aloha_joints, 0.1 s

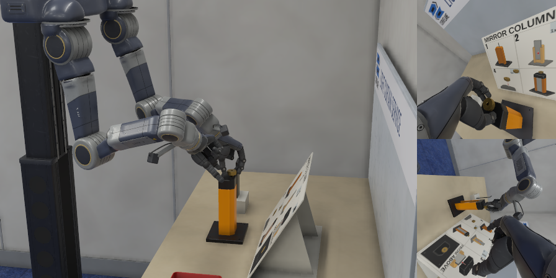R joints 15 15 7 93 51 -98 -128, 490 -191 313, 63 16 -76, -24 97 0, 59, tips 15 -4 124, 16 97 126, 6 43 74, -10 40 66, -21 39 59. L joints -8 23 -36 78 -24 -94 84, 484 68 224, -1 0 -100, -72 -69 1, 32, tips 17 -22 125, 24 -70 125, 6 -69 125, -10 -42 57, -22 -41 52. Torso joints 803. Base. Camera 773 -1722 871, -19 94 -29, 98 19 -1
[-0.138, 0.395, -0.636, 1.364, -0.411, -1.645, 1.467, 0.34, 0.017, -0.022, 0.125, 0.024, -0.070, 0.125, 0.006, -0.069, 0.125, -0.010, -0.042, 0.057, -0.022, -0.041, 0.052, 0.259, 0.268, 0.129, 1.623, 0.894, -1.707, -2.229, 0.61, 0.015, -0.004, 0.124, 0.016, 0.097, 0.126, 0.006, 0.043, 0.074, -0.010, 0.040, 0.066, -0.021, 0.039, 0.059, 0.803, 0.000, 0.000, 0.000]

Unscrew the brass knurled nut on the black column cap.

[0.054, 0.242, -0.681, 1.535, -0.365, -1.342, 0.962, 0.34, 0.016, -0.023, 0.125, 0.023, -0.071, 0.126, 0.006, -0.069, 0.125, -0.010, -0.040, 0.061, -0.021, -0.040, 0.057, 0.259, 0.268, 0.129, 1.623, 0.893, -1.707, -2.228, 0.61, 0.015, -0.004, 0.125, 0.016, 0.097, 0.126, 0.006, 0.043, 0.074, -0.010, 0.041, 0.066, -0.021, 0.039, 0.060, 0.803, 0.000, 0.000, 0.000]
